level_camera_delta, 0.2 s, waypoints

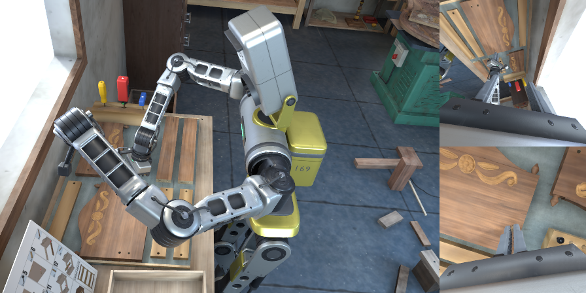R -202 1103 992, -21 97 -12, -50 0 87, 6. L -269 708 745, -12 81 57, -89 -35 30, 60. Base. Camera 1166, 7 67 74, 99 -11 0

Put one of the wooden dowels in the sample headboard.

R501503500500500500494 L500500500 B500500500
